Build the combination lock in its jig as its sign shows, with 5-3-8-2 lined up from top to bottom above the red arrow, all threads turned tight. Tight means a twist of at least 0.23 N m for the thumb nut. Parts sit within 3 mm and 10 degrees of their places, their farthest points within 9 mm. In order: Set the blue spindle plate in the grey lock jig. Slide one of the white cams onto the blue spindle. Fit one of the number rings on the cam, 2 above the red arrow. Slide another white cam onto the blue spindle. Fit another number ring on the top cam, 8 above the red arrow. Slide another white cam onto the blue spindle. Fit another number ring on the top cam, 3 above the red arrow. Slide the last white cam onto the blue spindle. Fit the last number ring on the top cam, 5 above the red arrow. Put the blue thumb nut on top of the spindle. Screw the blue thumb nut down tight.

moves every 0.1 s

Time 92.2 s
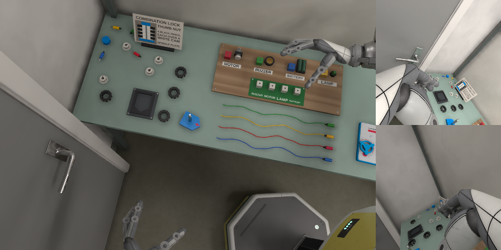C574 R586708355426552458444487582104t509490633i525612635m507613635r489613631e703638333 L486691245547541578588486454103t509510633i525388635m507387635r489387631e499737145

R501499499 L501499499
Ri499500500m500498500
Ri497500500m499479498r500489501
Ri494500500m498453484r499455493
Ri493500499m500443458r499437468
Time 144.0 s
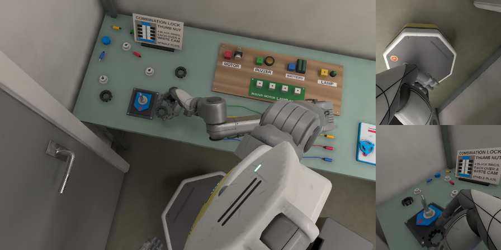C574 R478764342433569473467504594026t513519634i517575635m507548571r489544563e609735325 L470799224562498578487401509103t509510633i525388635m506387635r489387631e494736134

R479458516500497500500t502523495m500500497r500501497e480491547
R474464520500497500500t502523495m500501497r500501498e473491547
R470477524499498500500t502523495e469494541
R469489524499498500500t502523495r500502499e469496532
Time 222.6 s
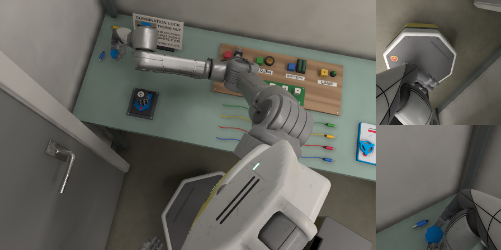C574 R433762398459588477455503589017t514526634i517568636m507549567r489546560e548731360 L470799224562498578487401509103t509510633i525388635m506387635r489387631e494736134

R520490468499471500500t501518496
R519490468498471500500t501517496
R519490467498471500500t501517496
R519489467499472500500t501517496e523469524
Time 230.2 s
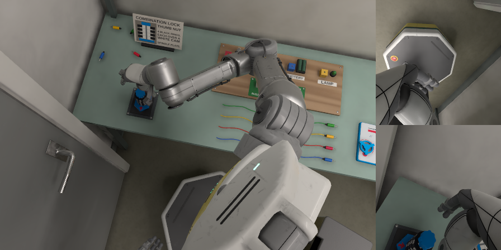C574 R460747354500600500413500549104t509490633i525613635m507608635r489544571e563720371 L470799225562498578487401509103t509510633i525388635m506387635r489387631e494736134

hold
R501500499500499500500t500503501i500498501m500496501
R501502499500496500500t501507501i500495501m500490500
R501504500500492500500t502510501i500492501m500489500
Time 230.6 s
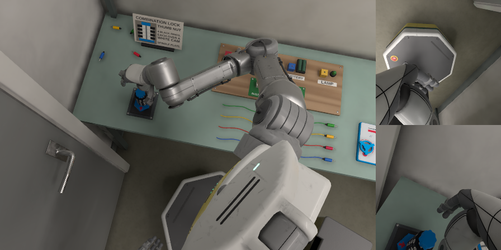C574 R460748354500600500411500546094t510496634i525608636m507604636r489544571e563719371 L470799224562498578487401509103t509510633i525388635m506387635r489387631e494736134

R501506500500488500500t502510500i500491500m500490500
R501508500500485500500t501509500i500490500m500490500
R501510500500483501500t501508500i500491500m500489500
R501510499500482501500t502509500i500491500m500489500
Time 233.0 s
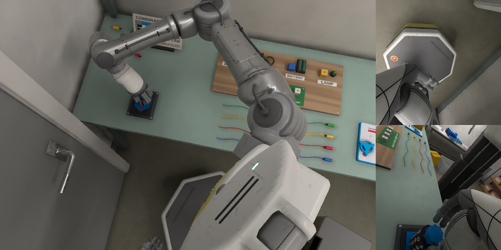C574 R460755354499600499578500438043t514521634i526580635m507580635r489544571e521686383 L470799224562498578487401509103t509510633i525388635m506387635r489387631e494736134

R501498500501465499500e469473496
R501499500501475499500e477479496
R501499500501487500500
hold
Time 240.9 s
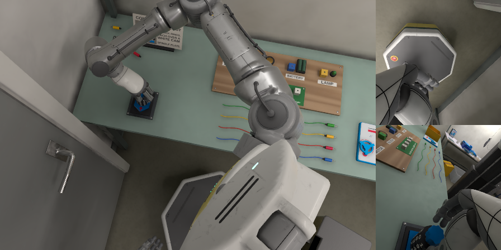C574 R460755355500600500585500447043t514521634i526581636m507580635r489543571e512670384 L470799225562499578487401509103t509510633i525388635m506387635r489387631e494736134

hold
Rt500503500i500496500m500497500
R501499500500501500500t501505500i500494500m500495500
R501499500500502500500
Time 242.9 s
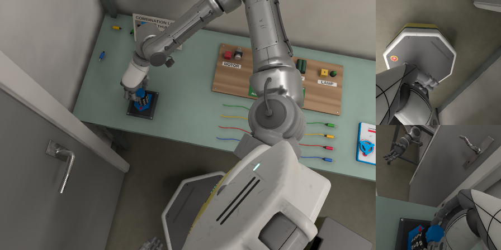C574 R459756354501600501431501428025t515528634i526568635m506571635r489545562e547661393 L470799224562498578487401509103t509510633i525388635m506387635r489387631e494736134

R502500498500534501500t501521494
R502500498500535501500t501521494r500502499
R502500499501537501500t501521494
R501500499501543501500t501521494
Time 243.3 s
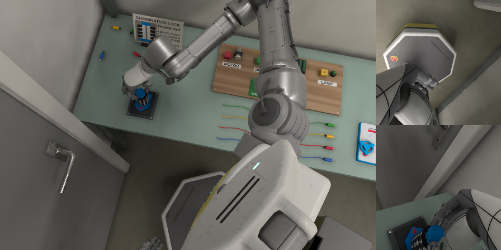C574 R460756354501600499404501472025t515528634i526568635m506571635r489547560e560674391 L470799225562499578487401509103t509510633i525388635m506387635r489387631e494736134

R500500500501550501500t501521494
R500500500501553501500t501521494
R501500500502553501500t501521494
R501500500502550500500t501521494e474548481
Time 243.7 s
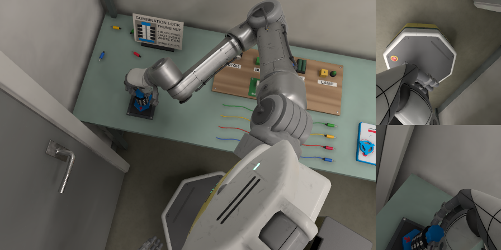C574 R459756354500600499411500545025t515528634i526568635m506571635r489547560e561697384 L470799225562499578487401509103t509510633i525388635m506387635r489387631e494736134

R501500499501545499500t501521494
R501500499501536499500t501521494
R501500499502526499500t501521494
R501500499502514499500t501521494
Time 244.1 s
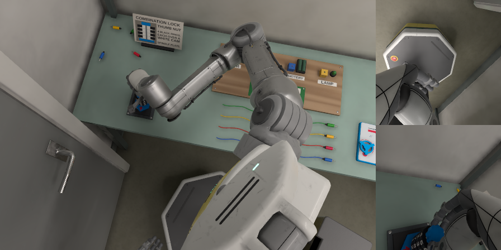C574 R459756354499600499446500584025t515528634i526568635m506570635r489547560e551711377 L470799225562498578487401509103t509510633i525388635m506387635r489387631e494736134

Rt501521494
Rt501521494
Rt501521494
Rt500516496i498492498m500493498
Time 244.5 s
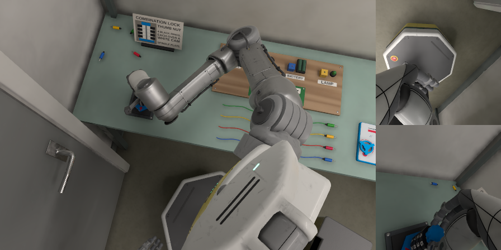C574 R459756354500600501450499586025t515528634i526568635m506570635r489547560e549712376 L470799224562498578487401509103t509510633i525388635m506387635r489387631e494736134

Rt500505499i499497499m500498499
R501500500499499500500t500499500i500501500m500501500
R502500500499498500500
R501499500500497499500i500501500m500501500e499494504
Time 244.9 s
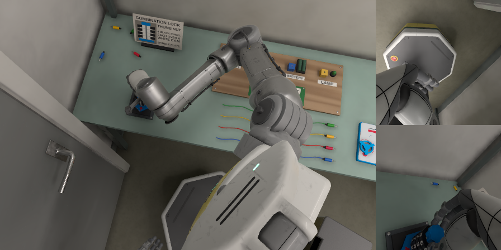C574 R460756354500600500448500585028t515527634i527570636m506572635r489547560e550712377 L470799224562498578487401509103t509510633i525388635m506387635r489387631e494736134

R500496500501496492500t500499500m500501500
R499493499500494487500t500497500i500503500m500503500
R499494499499484490500t499493500i500509500m500506500r500499503
R500497500497473495500i499511499m500506500r500497506
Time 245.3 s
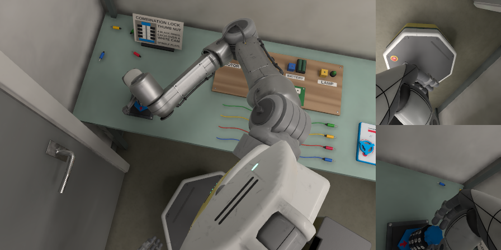C574 R459755354514599501434508575039t514522634i526577636m506577635r489546562e545707379 L470799224562498578486401509103t509510633i525388635m506387635r489387631e494736134

R502499500495461499500t500497500i499507499r500497507
R502499500493452500500t500501500i499502500r500498507e532459520
R502498500492448500500i500499500m501501500
R501498500491447500500t500501500r500500503
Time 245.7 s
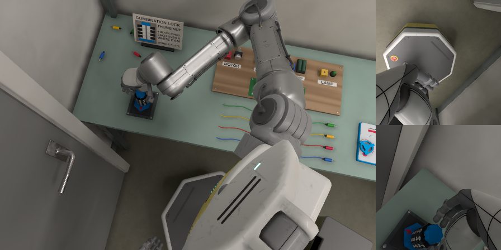C574 R460755354516599502402515514043t514521634i526581635m507580635r489543570e556692387 L471799225562499578487401509103t509510633i525388635m506387635r489387631e494736134

R500498500491448500500i500499500
R500498500491449501500
R500498500491451501500e477458509
R500498501492454500500
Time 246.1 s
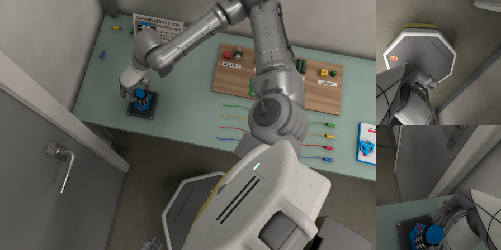C574 R460755355515599502419513443042t514521634i526580635m507580635r489543571e553674392 L470799225562498578487401509103t509510633i525388635m506387635r489387631e494736134

R500497501493453500500
R500498499492450500500
R500497498491447499500
R500498497492446499500
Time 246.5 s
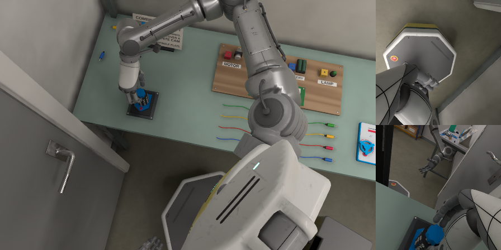C574 R460754355513599501480504402042t514521634i525580635m507580635r489543571e538673391 L470799225562499578487401509103t509510633i525388635m506387635r489387631e494736134

R500499498492446499500
R500499498493447498500e448511484
R500499498493447498500e449502483
R500499499493447499500
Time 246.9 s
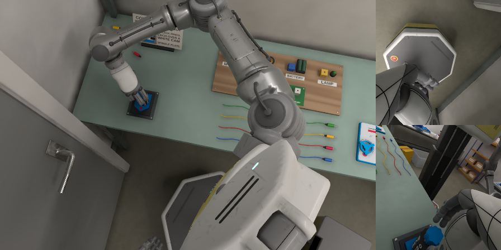C574 R460754354513599500554493416042t514521634i525580635m507580635r489543571e518677385 L470799225562499578487401509103t509510633i525388635m506387635r489387631e494736134

R501499499494448499500e458501482
R501499499494449499500e458485483
R500499499495456499500e461473485
R501499500497465499500e471475488
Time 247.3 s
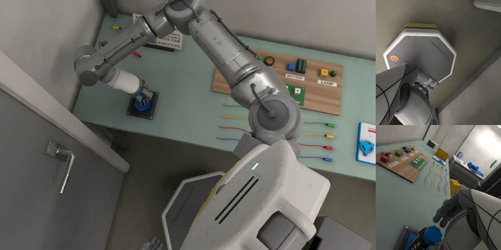C574 R459754354513599500595487470042t514521634i525580635m507580635r489543571e503671379 L470799224562498578487401509103t509510633i525388635m506387635r489387631e494736134

R502500500498476504500
R504502500499487512500
R505503501499494512500
R503501501500498507500
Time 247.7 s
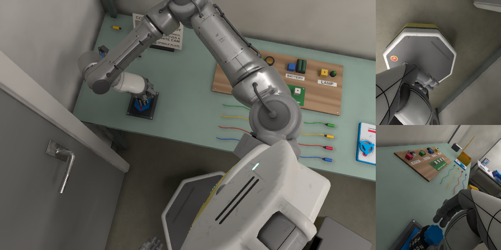C574 R460755354501600500599499489042t514521634i525580635m507580635r489543571e505667380 L471799224562498578487401509103t509510633i525388635m506387635r489387631e494736134

R500499500500500502500
hold
hold
Rt501503500i500497500m500496500
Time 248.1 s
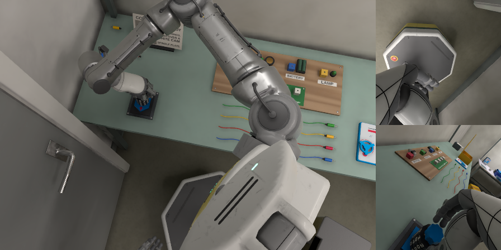C574 R459755354500600500599500488042t514521634i525580635m507580635r489543571e505667381 L470799224562498578487401509103t509510633i525388635m506387635r489387631e494736134

R502500500500501500500t501505500i500496500m500495500
Ri500496500m500495500
R501499500500502500500t501504500i500496500m500495500
R501499500500502500500t501503500i500496500m500495500
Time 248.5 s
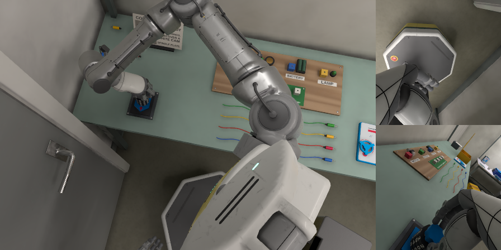C574 R460755354500600500599500486031t515527634i525575635m507573635r489543571e506667381 L470799224562498578487401509103t509510633i525388635m506387635r489387631e494736134

R501500500500503500500t501503500i500496500m500495500
R501500500500506500500t500499500i500496500m499500500
R501500500500510500500t500505499i500499500m499498499
R501501500500518500500t501514497i499496499m500494498r500500497e506498503
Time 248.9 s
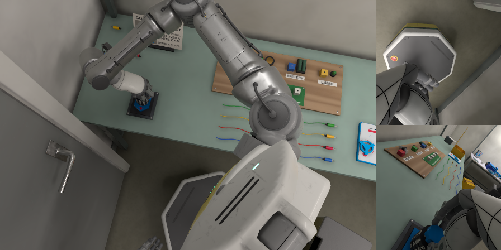C574 R460756354500600500597500475029t515527634i526572635m506572635r489543571e506668381 L470799224562498578487401509103t509510633i525388635m506387635r489387631e494736134

R501501499500528500500t502521494i499492497m500490496
R502500500500538500500t502521494r500500497
R502500500500547501500t502521494i499491497m499489496r500500497
R502500500500552501500t501520495r500500497e534498514
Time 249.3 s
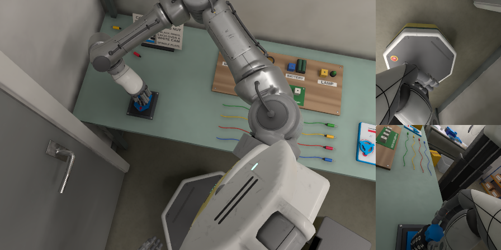C574 R460756354500600501565501424026t515529634i526571635m507571635r489543566e514668385 L470799224562498578487401509103t509510633i525388635m506387635r489387631e494736134

R502500500499553501500t501521494r500500497
R502500499499553501500t501521494m500490497r500501497e540494513
R502500499499553500500t501521494i499492498r500501497
R502500499500553501500t501521494r500501497
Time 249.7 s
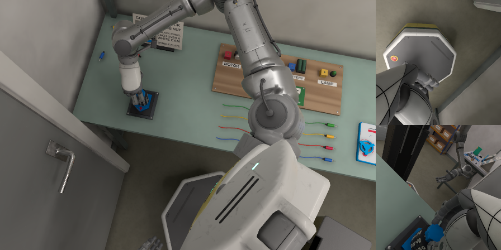C574 R459756354501600501493501400026t515529634i526571635m507571635r489544562e530665390 L470799224562498578487401509103t509510633i525388635m506387635r489387631e494736134

R502501500500553501500t501521494r500501498e539485507
R502501499500547501500t501521494
R502501499500537501500t501521494r500502499e516479503
R502501499500530501500t501521494
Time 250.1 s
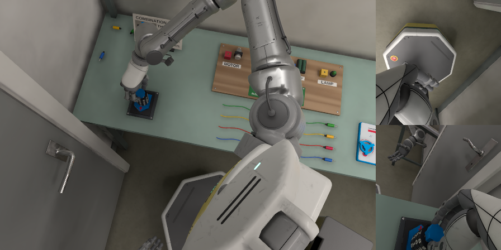C574 R459756355501600501435502424026t515529634i526571635m507571635r489546561e542657393 L471799225562498578487401509103t509510633i525388635m506387635r489387631e494736135

R502501498500528501500t501521494e518501502
R502500497500529501500t501521494e531526501 Le500501499
R502500497500531501500t501521494
R502501498500533501500t501521494i498492498
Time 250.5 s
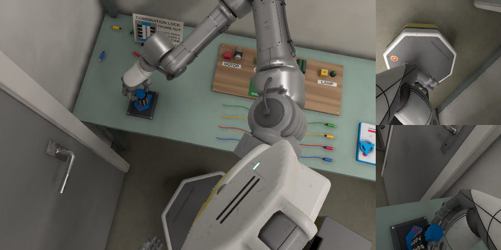C574 R460756354502600500409502459026t515529634i526571635m507571635r489547560e553664393 L470799225562499578487401509103t509510633i525388635m506387635r489387631e494736134

R501502498501538501500t501521494
R501501498501546501500t501521494
R501501499501552502500t501521494
R501501499501554502500t501521494
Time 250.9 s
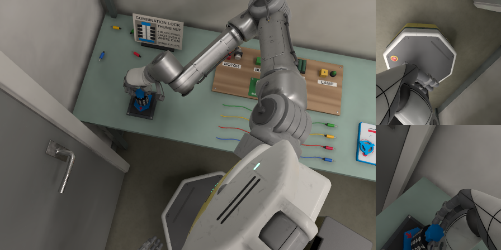C574 R460756354501600499404501526026t515529634i525571635m507571635r489547560e562685389 L470799225562499578487401509103t509510633i525388635m506387635r489387631e494736134

R500501498501552501500t501521494i499491498e479549484
R500500498501548500500t501521494
R500500498501539500500t501521494
R500500499501530499500t500521494
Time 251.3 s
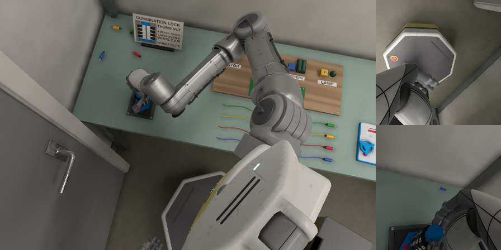C574 R460756354499600499439500579026t515529634i525571635m507571635r489547560e553703382 L470799225562499578487401509103t509510633i525388635m506387635r489387631e494736134

R501500499501519499500t500521494
Rt500521494
Rt500521494
Rt500521494
Rt500520495i499492498m500490497
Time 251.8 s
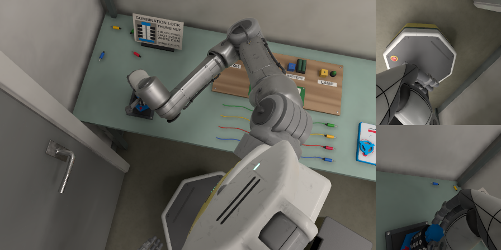C574 R460756354500600500448500585026t515529634i526571635m507571635r489547560e549707379 L470799225562498578487401509103t509510633i525388635m506387635r489387631e494736134

Rt500510498i499496499m500495499
Rt500499500i499500500m500499500
R500500499500498500500i500501500m500501500
R500500499500497500500
R502498499500496505500t500500499i500501500m500501500e510496503
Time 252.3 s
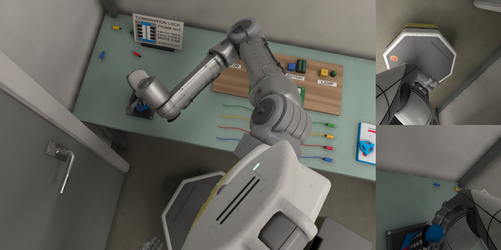C574 R459756354499600500446500584030t515527634i525573635m507573636r489547560e549707380 L470799225562498578487401509103t509510633i525388635m506387635r489387631e494736134

R504495499500496512500t500499500i500502500m500501500
R504494499501489513500t499495500i500505500m500506500r500499501
R503496500502478507500t499494500i500507500m500509499r500498505
R501499500504466502500t499496500i500505500m500506499r500499506e527466514
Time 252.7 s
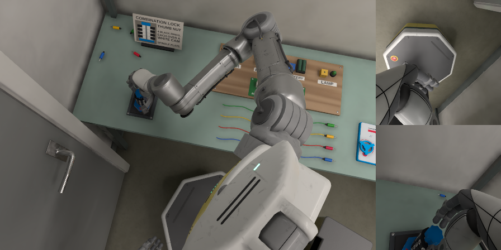C574 R460755354487599500428491569042t514522634i525579635m507580635r489545564e560703382 L471799224562499578487401509103t509510633i525388635m506387635r489387631e494736134

R500500500506455501500i500502500m500502500r500499506
R501499500506449500500r500499505
R502498500506448500500r500498504e511448515
R501498500506451501500r500499503
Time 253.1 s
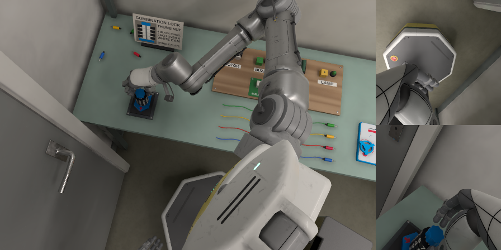C574 R460755354487599500401487502043t514521634i525580635m507580635r489543570e568684388 L470799225562498578487401509103t509510633i525388635m506387635r489387631e494736134

R500498501505455501500
R500498501504459501500
R500498500504464501500
R500498500504469500500
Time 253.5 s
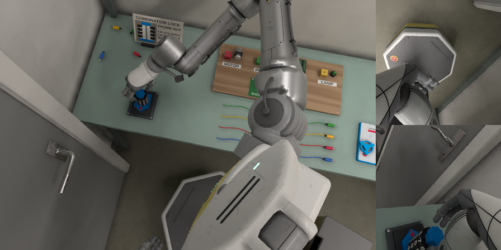C574 R460755354486599499416488447043t514521634i525580635m507580635r489543571e558663393 L470799225562499578487401509103t509510633i525388635m506387635r489387631e494736134

R499498500504472500500
R498497501504469500500e433441493
R499497502506461500500
R501498502507453499500e429465481
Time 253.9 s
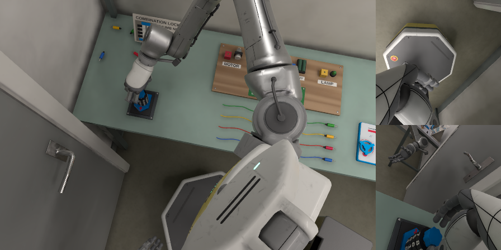C574 R459755354484599499454492412043t514521634i525580635m507580635r489543571e533641390 L470799225562498578487401509103t509510633i525388635m506387635r489387631e494736134

R501498502508449499500e444487483
R502499501508448498500e457504487
R501499501508447499500e464512489
R501500501508447499500e471517491
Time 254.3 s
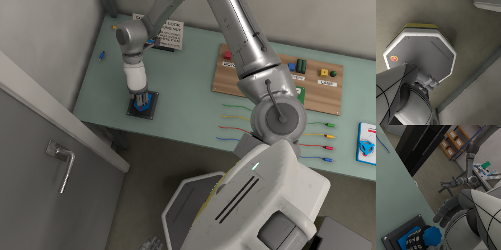C574 R460754354485599498528503404043t514521634i525580635m507580635r489543571e515640385 L470799225562499578487401509103t509510633i525388635m506387635r489387631e494736134

R500500500508448499500e473519491
R500500500509448499500e475520491
R499499500508450499500
R498499500507454500500
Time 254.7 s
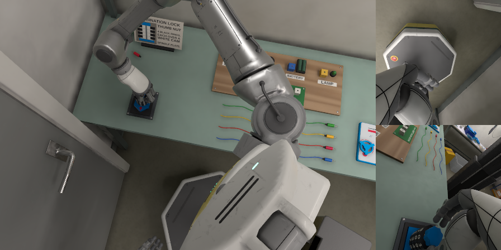C574 R460755354486599498585511449043t514521634i525580635m507580635r489543571e506646381 L470799225562499578487401509103t509510633i525388635m506387635r489387631e494736134

R498498499506462500500
R499499499505472498500
R498501499503483490500
R497502500502492486500e476517485
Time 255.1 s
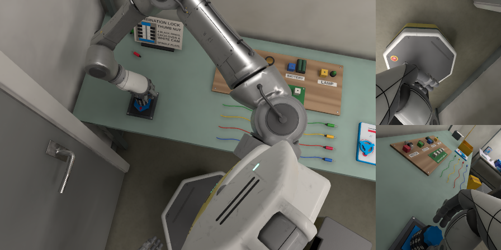C574 R460755354495600500598505483043t514521634i525580635m507580635r489543571e495645374 L471799224562498578487401509103t509510633i525388635m506387635r489387631e494736134

R497501499501497491500
hold
hold
R502499500500500500500
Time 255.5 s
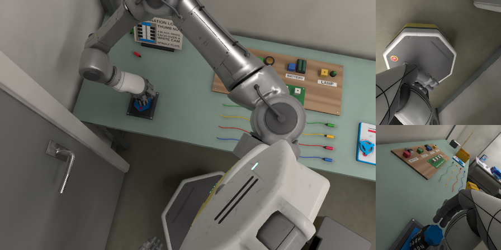C574 R460755354500600500599500484043t514521634i525580635m507580635r489543571e492648372 L470799224562498578487401509103t509510633i525388635m506387635r489387631e494736134

hold
R501500500t500502500i500498500m500498500
R501500500t501505500i500495500m500495500
R501500500500501500500m500495500
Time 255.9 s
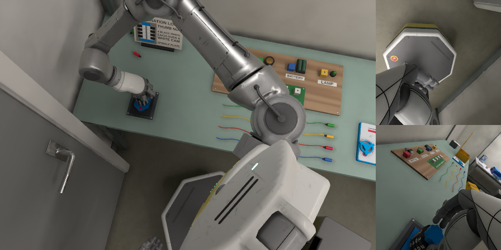C574 R460756354500600500599500484037t514524634i525577635m507577635r489543571e492648372 L470799224562498578487401509103t509510633i525388635m506387635r489387631e494736134

R501499500500502500500t501504500i500495500m500495500
R502499500500502500500t501503500i500496500m500495500
R502500500500502500500t501503500i500495500m500495500
R501500500500504500500t500499500i500495500m500495500
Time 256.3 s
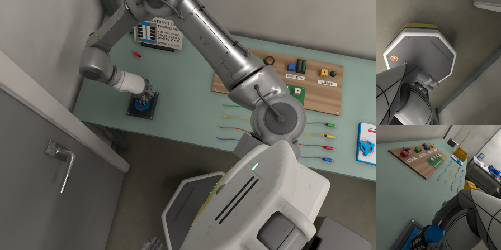C574 R460756354501600500598499481029t515526634i526572636m507572636r489543571e492649373 L470799224562498578487401509103t509510633i525388635m506387635r489387631e494736134

R501500500500509501500t500501500i500499500m500499500
R501500500500515501500t501510498i499497499m500496498r500500499
R501500500500524500500t502519496i499494498m500494497r500500497
R501501500500533500500t501516496
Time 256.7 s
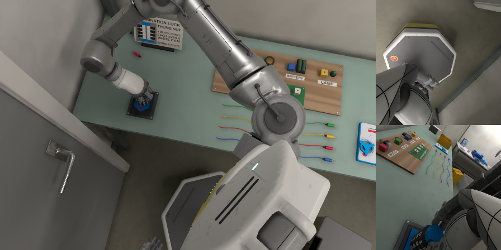C574 R460756354501600500589500454027t515528634i525571635m507571635r489544569e495650375 L470799224562498578487401509103t509510633i525388635m506387635r489387631e494736134

R501501500500543501500t501515496i499492498m499492497r500500497
R502500499500549501500t501517496i499492498m499491497r500500497
R502500500500552501500t502520495i499491498m499490497r500500497e539504520
R501501500499553501500t502521494i499490497r500500497
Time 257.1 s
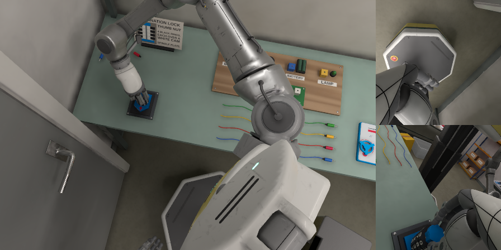C574 R460756354501600501537501407026t515528634i526570635m506570635r489544565e509653383 L470799225562498578487401509103t509510633i525388635m506387635r489387631e494736134

R501500500499553501500t502522494r500501497
R502500500500553501500t502521494r500501497
R502501499500553501500t502521494i498492498e544495512
R501500499500553501500t502521494r500501498
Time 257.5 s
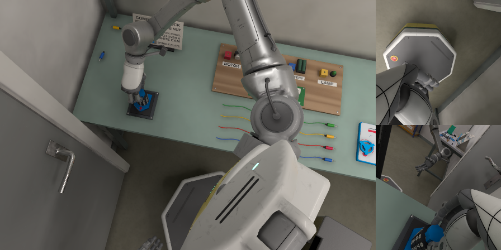C574 R459756354501600500460501408026t515528634i526570635m506570635r489545562e528651390 L470799225562499578487401509103t509510633i525388635m506387635r489387631e494736134

R501500499500553501500t502522494
R501500499500553501500t501522494r499501499
R501500499500553501500t501521494r499501499
R501500499501553501500t501521494
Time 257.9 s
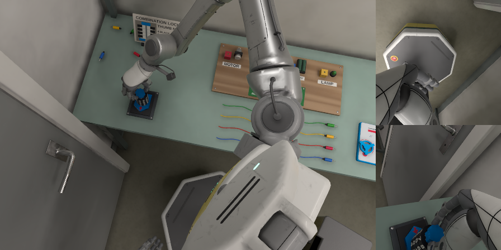C574 R459756354501600499407500463026t515528634i525570635m506570635r489546560e539647392 L471799225562499578487401509103t509510633i525388635m506387635r489387631e494736134

R501500498501553501500t501521494e498502500
R501500498501553500500t501521494
R501501499501553500500t501521494
R501501499501552500500t501521494
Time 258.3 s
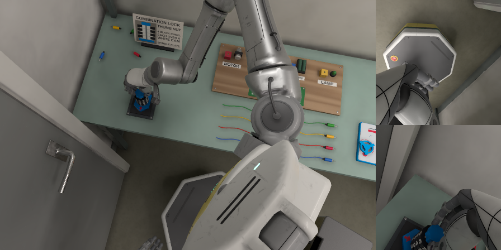C574 R459756355500600499408500540026t515528634i525570635m506570635r488546560e536650392 L470799225562498578487401509103t509510633i525388635m506387635r489387631e494736134

R501500499501548500500t501521494
R501500498501543499500t501521494e466518493
R501501498501534499500t501521494
R501500498502523499500t501521494
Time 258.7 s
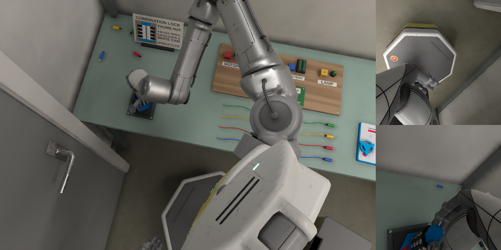C574 R459756355500600499444501583026t515528634i525570635m506570635r488546560e525658389 L470799224562498578487401509103t509510633i525388635m506387635r489387631e494736134

R501500498501511500500t501521494
Rt501521494
Rt500521494
Rt500521494
Rt500514496i499494498m500494498
